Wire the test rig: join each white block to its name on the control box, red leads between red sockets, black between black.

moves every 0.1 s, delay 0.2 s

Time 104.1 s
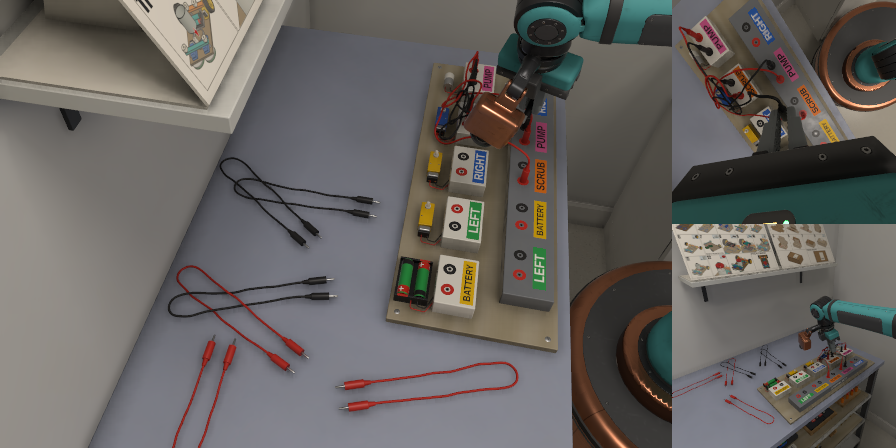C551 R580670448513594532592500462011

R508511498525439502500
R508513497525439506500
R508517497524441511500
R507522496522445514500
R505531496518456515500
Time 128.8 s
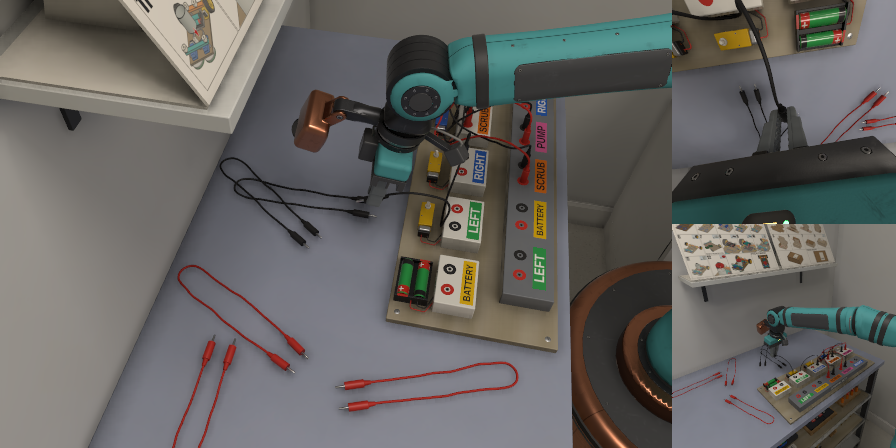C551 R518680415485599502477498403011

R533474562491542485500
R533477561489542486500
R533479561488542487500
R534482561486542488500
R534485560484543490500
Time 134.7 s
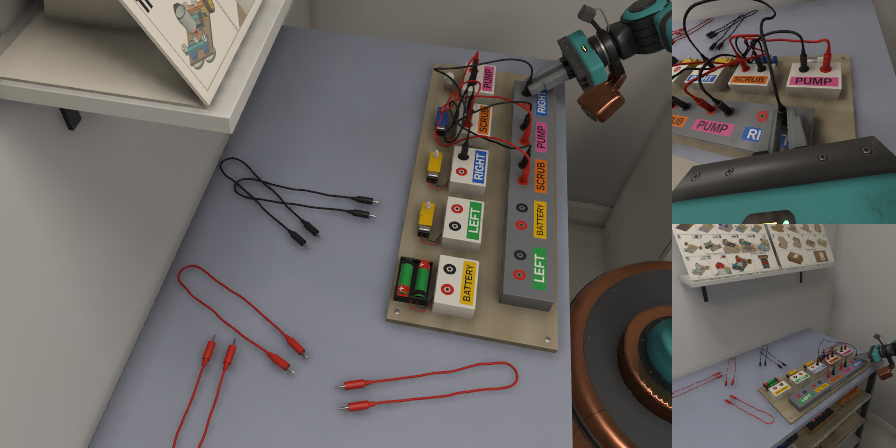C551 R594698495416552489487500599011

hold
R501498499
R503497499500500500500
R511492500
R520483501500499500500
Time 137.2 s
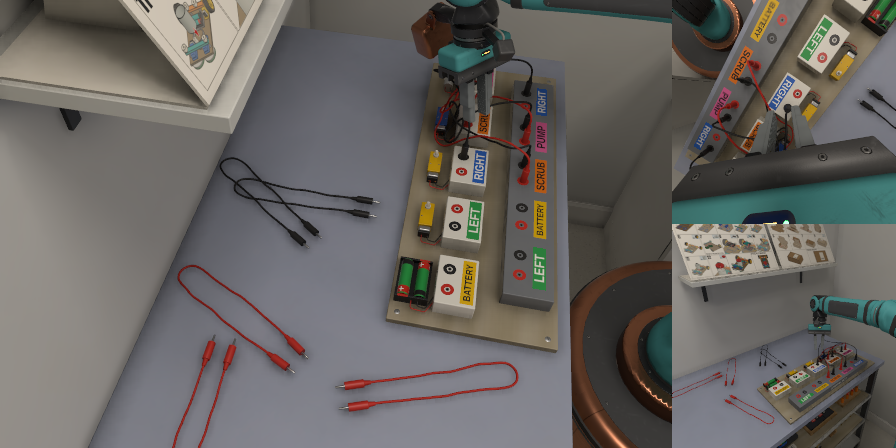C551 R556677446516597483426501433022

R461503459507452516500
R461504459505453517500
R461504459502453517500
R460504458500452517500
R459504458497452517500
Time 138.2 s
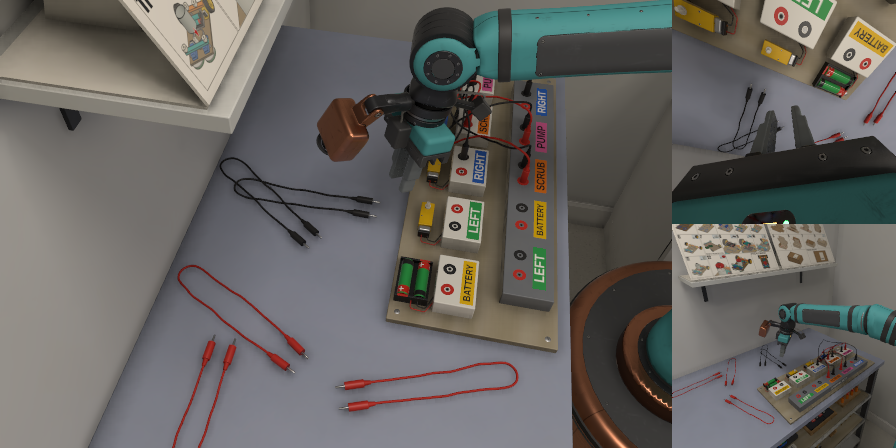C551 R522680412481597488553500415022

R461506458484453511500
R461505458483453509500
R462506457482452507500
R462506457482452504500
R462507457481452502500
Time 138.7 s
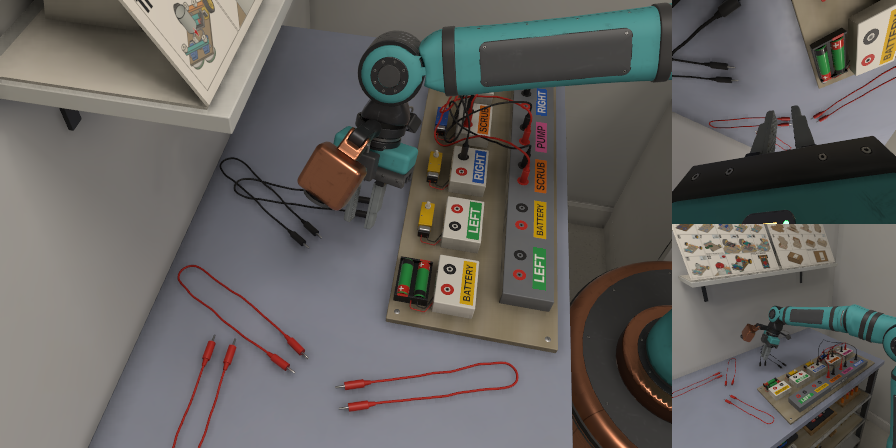C551 R508683396484590460593499462022

R463508458481452499500
R464510458481453497500
R465512459483454494500
R469520460485458493500
R474529463487463492500
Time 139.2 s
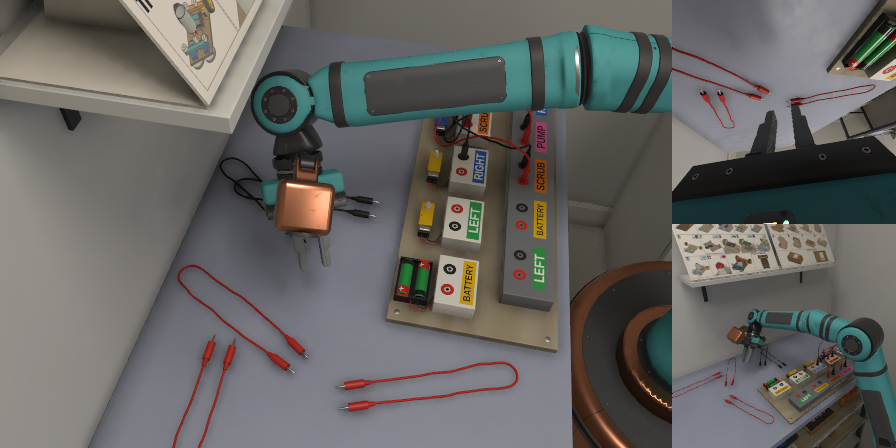C551 R491687377524576439593500537022

R483535471491473494500
R492534480494483495500
R498525489
R501514495
R501506498
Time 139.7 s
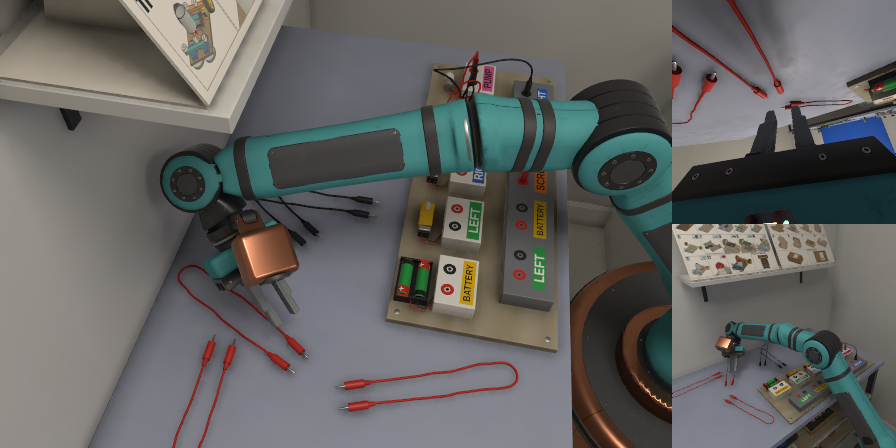C551 R483699366551566445574500568022

hold
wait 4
R501499501
hold
hold
R501498501
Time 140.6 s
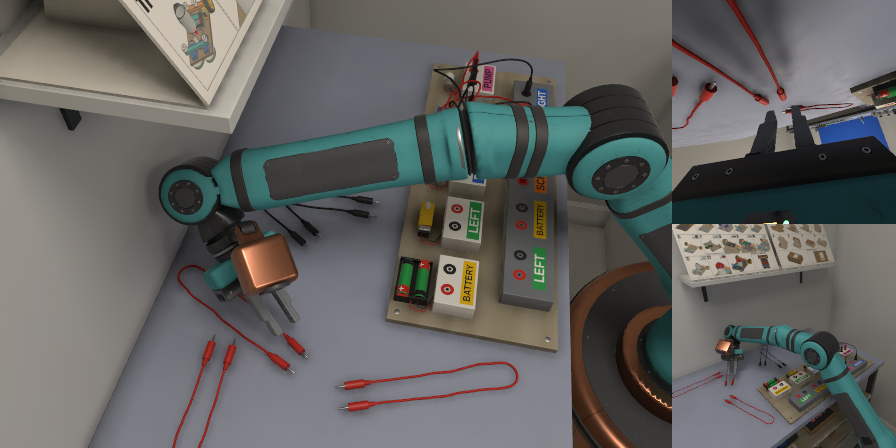C551 R483702365552565445573499568022

hold
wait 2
R504504496500500501500
R508510492
R510515490
R510517491
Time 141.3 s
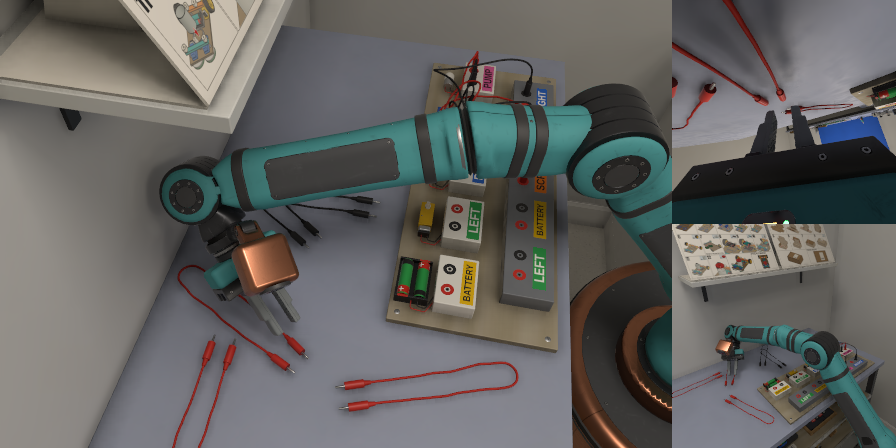C551 R484702365552565445573500568022

R506516495
R504515498
hold
R501504500
hold
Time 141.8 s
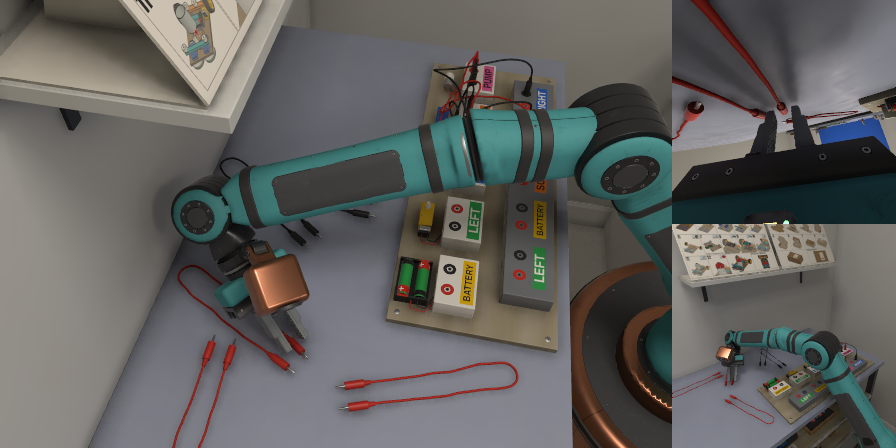C551 R486710362552566445573500568022

R501499500
hold
hold
R501499500500500501478
hold
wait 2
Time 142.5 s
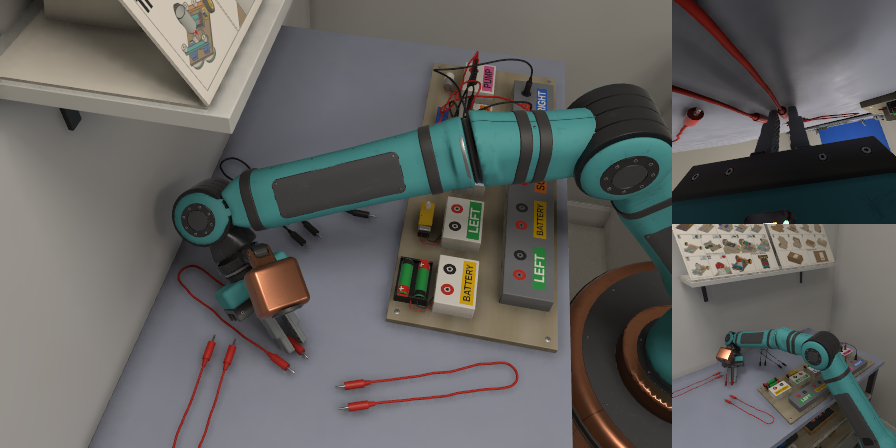C551 R486710362551566445573500568011

R501494501503501502500
R502486502507504507500
R506475507515509512500
R512464515522516518500
R519458526527524519500
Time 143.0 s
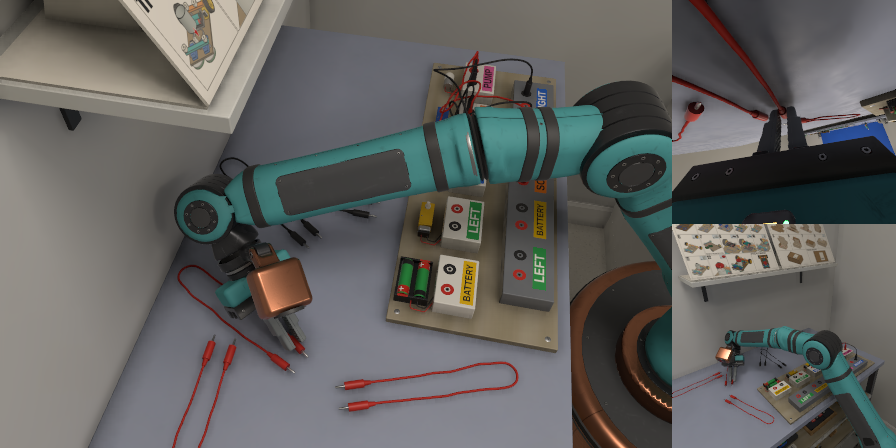C551 R487707362546572448575500566010

R527458537528531518500
R534463546526537514500
R539468552524540510500
R542472556521541506500
R544475558520542503500
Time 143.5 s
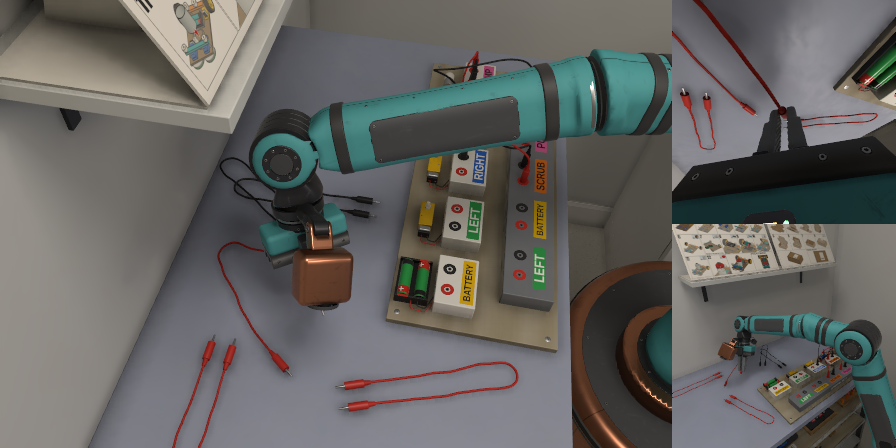C551 R498692377509594468596500528010

R545477558518543500500
R547478558518543498500
R547479557517543496500
R548479557517543493500
R548479556516543491500
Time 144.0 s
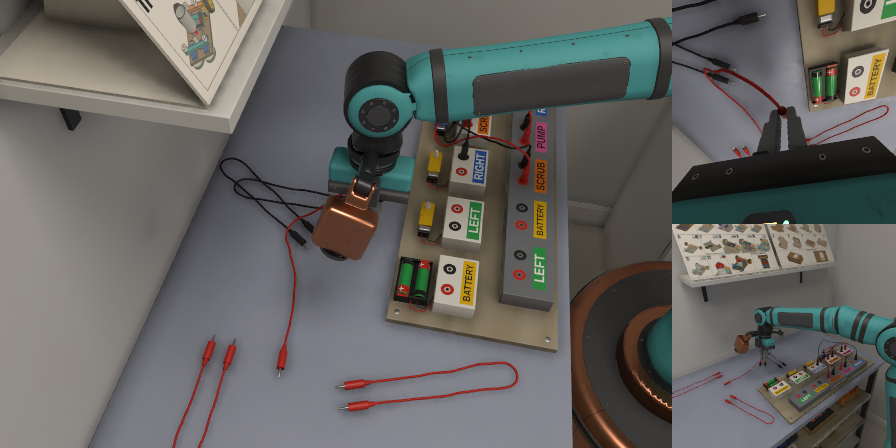C551 R516683400497600493595500468010

R549478556515544489500
R550479554513544487500
R551479554512544485500
R550483552510544483500
R550487552509543480500
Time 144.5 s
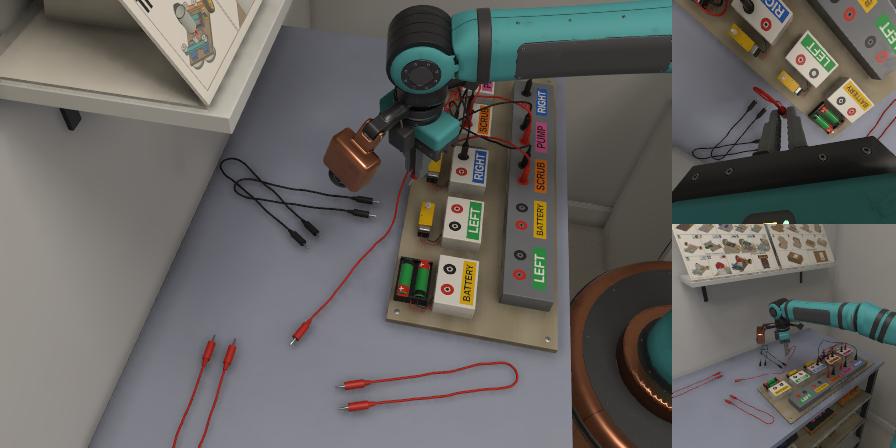C551 R534675420511599509563500422010

R546502547508540475500
R539522539507534470500
R528539527505525469500
R517547515503515472500
R509544507501507479500
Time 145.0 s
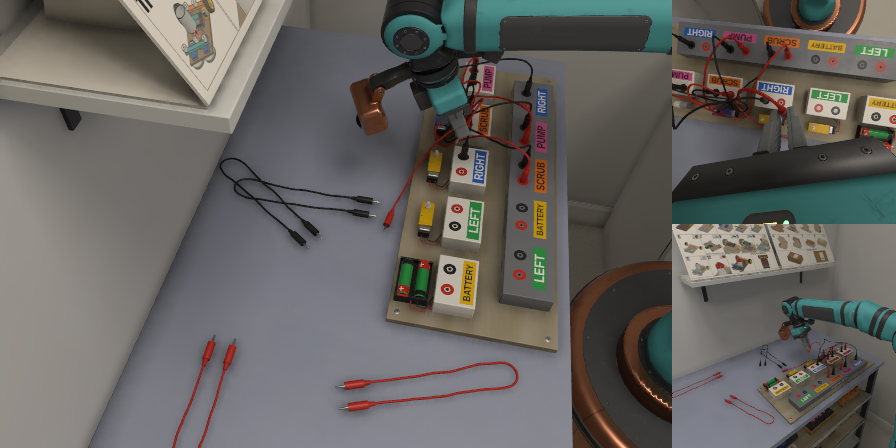C551 R553676440546589504511500401010

R504535502
R502524500
R501513499500500499500
R501507499
hold
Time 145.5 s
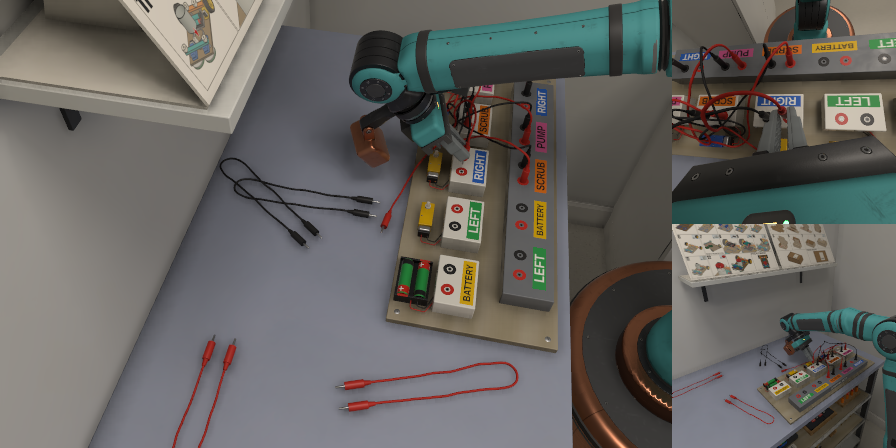C551 R556692442565576500501500400010

hold
hold
hold
hold
hold
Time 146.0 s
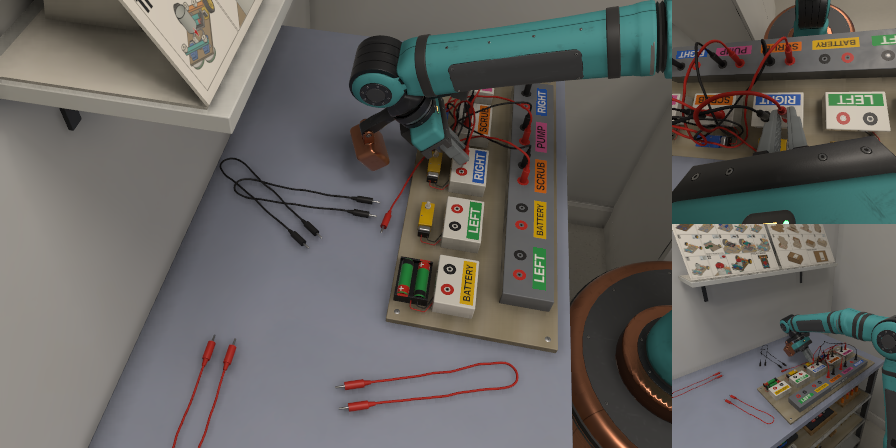C551 R556693442565576500501500400010

R501499498
hold
hold
hold
hold
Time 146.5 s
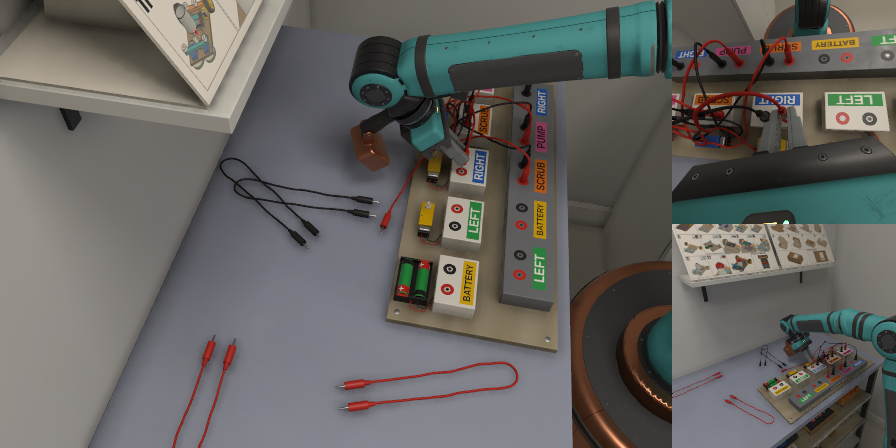C551 R556693442565576500501500400010

hold
hold
hold
hold
R501500500
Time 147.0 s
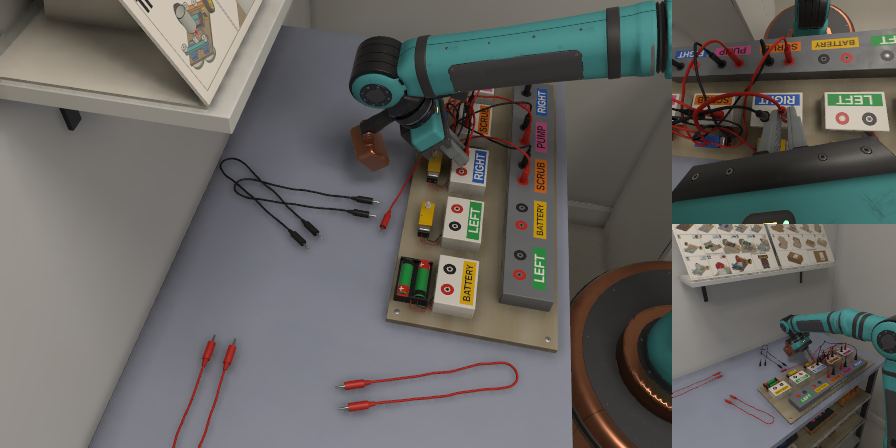C551 R556693442565576500501500400010

R501502500501500499500
R501504500501500498500
R501506499
R501506499
R501506499
R501506499500500501500
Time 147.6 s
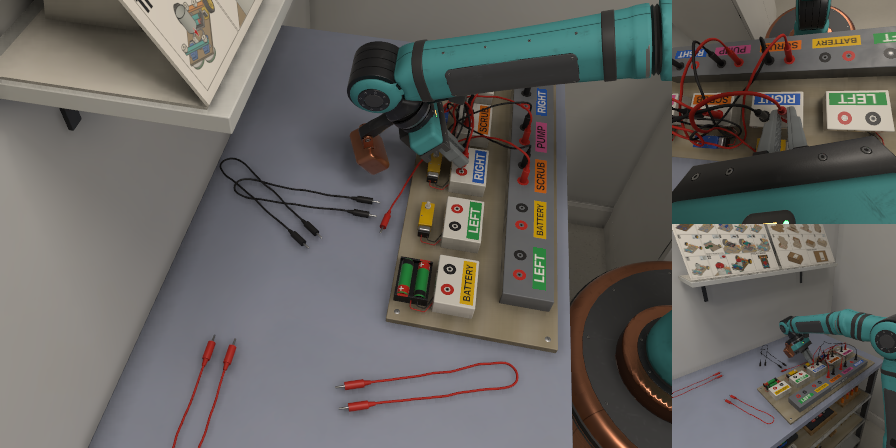C551 R556695442567575501501500400010

R501506499
R501507499
R502508499500500501500
R502508499
R502509500
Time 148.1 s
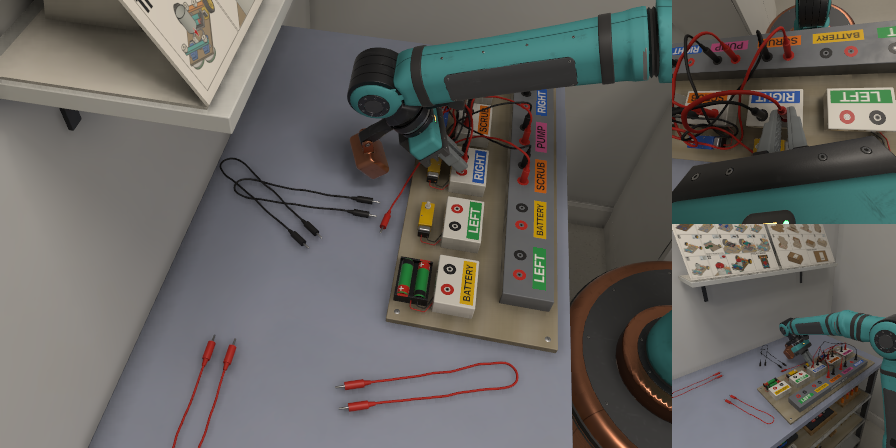C551 R556697442566575501501501400010

R502511500
R502510500499500502500
hold
R502508499500500502500
hold
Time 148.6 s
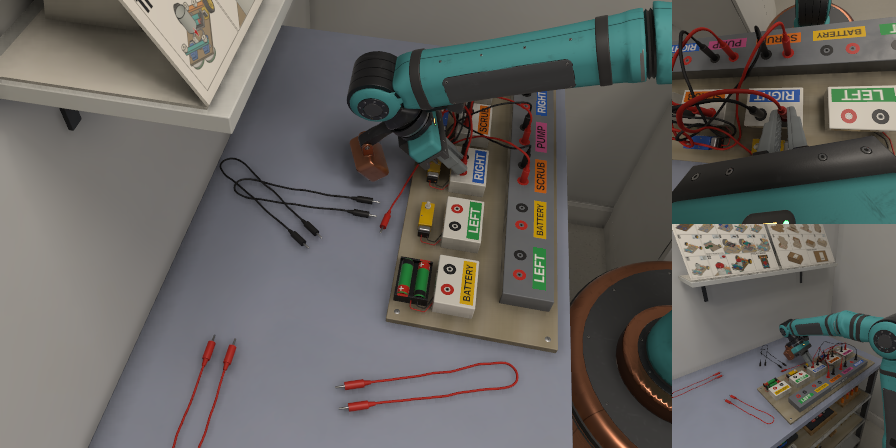C551 R556698442566575501501500400010

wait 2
R502503500500500501500
R501500500500500500512
R501499500
R501498499
hold
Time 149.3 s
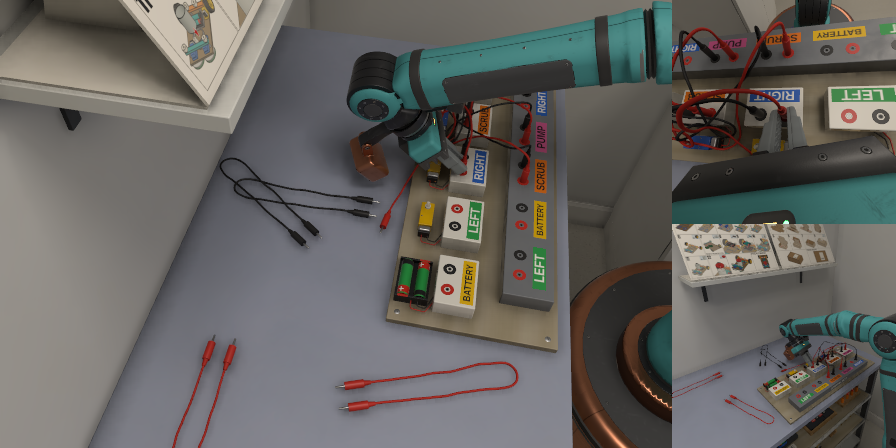C551 R556699442567574501501500400018

R500496499
R493489499
R485478499499500501500
R481462499499498503500
R481449498499496506497
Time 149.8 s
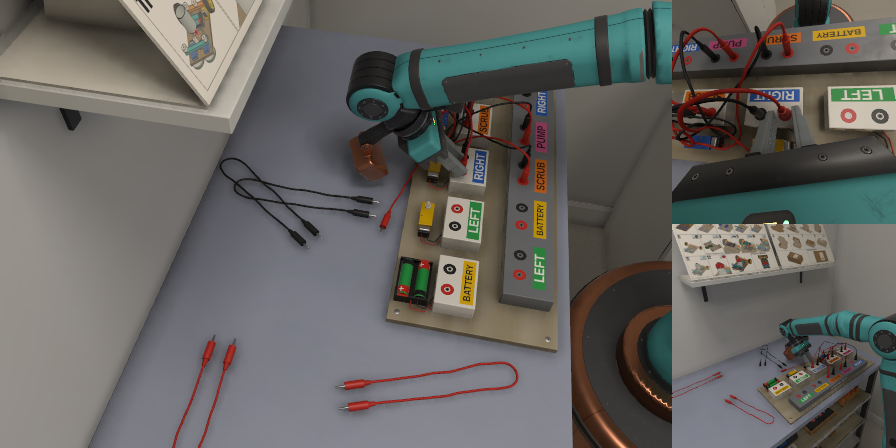C551 R555698442567575501501500400022

R483443496499488514500
R483445493497481522500
R482458491494474529500
R479473490491469533500
R477486488488467534500
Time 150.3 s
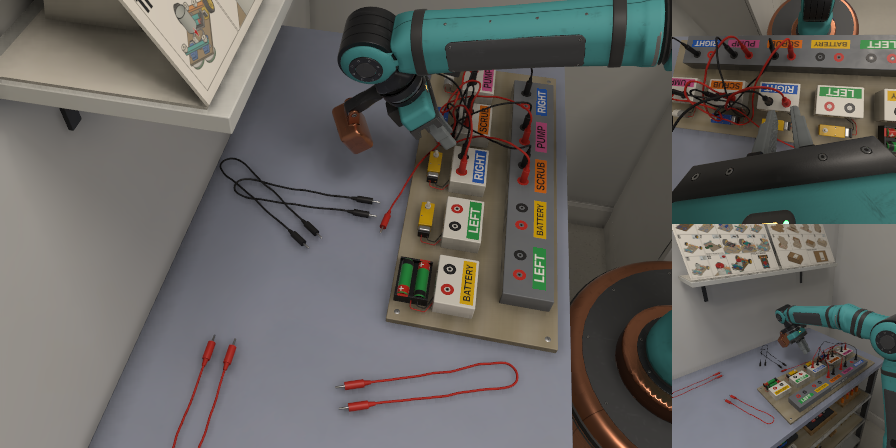C551 R547679441556583506512499401019

R475493487485466534500
R475497486481466532500
R476501486478466530500
R476506485475466528500
R476510485473466526500
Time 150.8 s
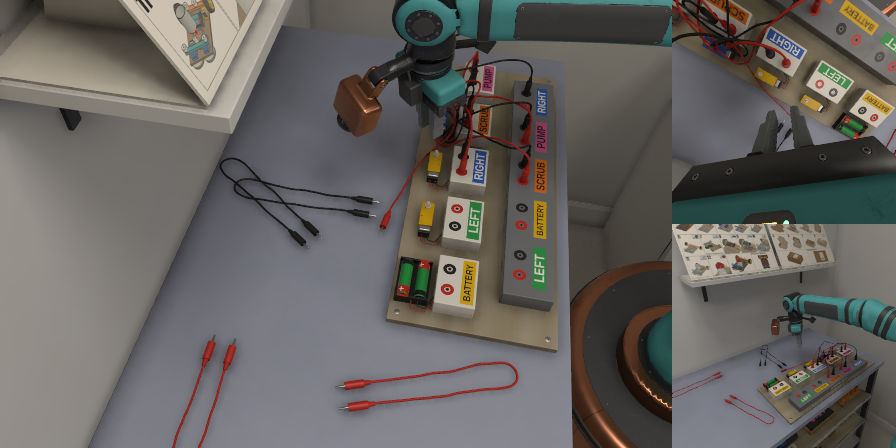C551 R537672436505600502559498419019

R476522484471467523500
R477534483471469519500
R482552485477477513500
R488563487485486507500
R495560490493494503500
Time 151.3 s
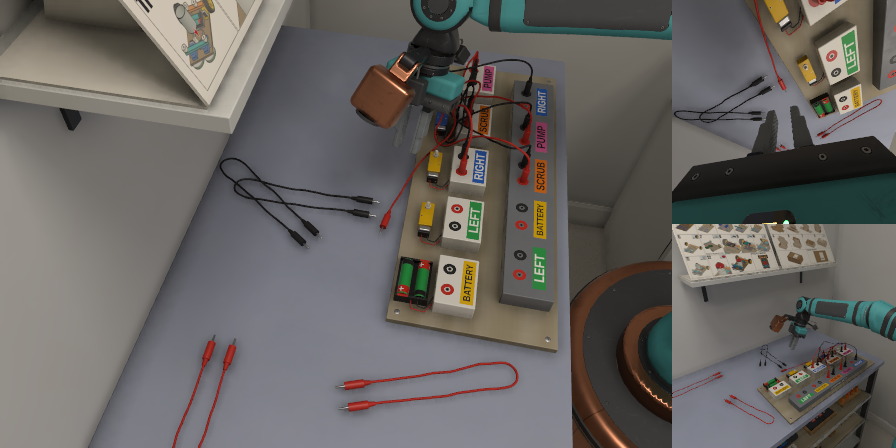C551 R527680430481590461590499456019

R498548491497497501500
R499530494499499501500
R500516496
hold
hold
